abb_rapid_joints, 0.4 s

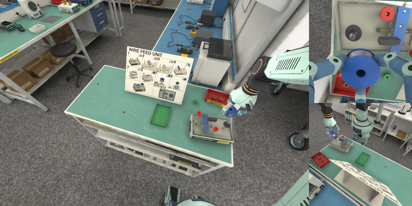R joints 3 18 105 1 49 -73, 463 -20 1007, 1 1 -100, 35 94 1, 42, tips 0 -29 146, 26 15 146, -24 14 146. Torso joints 284. Base. Camera 41 232 1525, 55 18 -82, 31 -95 0
MoveAbsJ [2.7,18.1,104.9,1.1,49.1,-73.2], vmax, fine, tool0;
g_MoveTo 41.9;
Set_thumb [0.0,-29.3,146.3];
Set_index [25.8,15.0,146.3];
Set_middle [-24.0,13.8,146.3];
Set_torso [284.4];
Set_base [0.0,0.0,0.0];

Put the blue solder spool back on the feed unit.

MoveAbsJ [5.6,15.2,111.6,1.1,45.8,-104.0], vmax, fine, tool0;
g_MoveTo 27.2;
Set_thumb [0.0,-15.8,141.5];
Set_index [9.6,5.4,139.7];
Set_middle [-8.0,4.2,138.9];
